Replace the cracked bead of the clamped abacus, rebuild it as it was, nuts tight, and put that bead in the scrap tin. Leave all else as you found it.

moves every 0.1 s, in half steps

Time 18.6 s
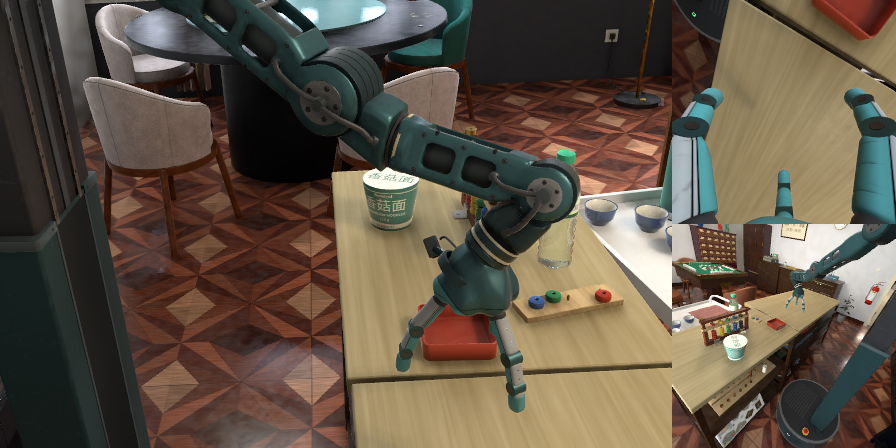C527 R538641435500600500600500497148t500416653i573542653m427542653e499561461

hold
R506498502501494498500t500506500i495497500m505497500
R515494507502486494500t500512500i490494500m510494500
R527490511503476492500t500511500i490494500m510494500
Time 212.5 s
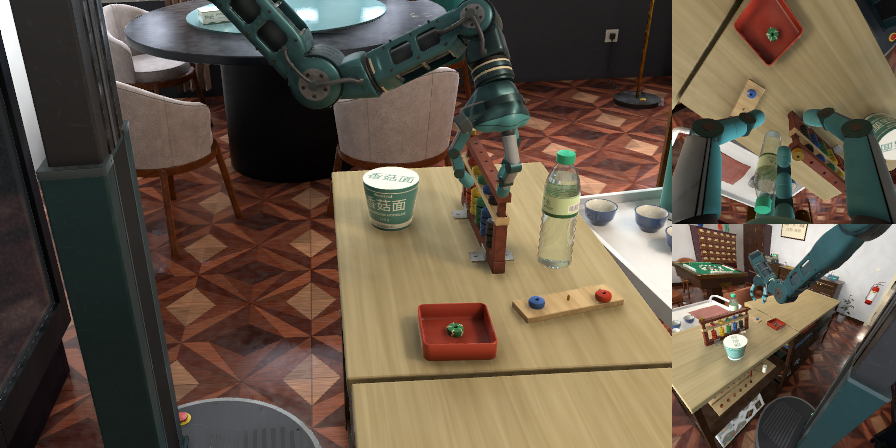C527 R558617519500600500469500595053t500465652i530517653m470517652e491581546

hold
hold
hold
hold
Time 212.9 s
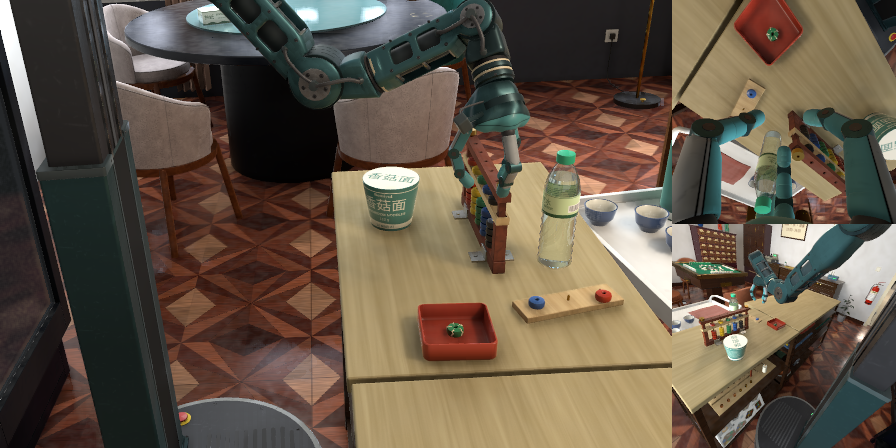C527 R558617519500600500469500595053t500465652i530517653m470517652e491581546

done
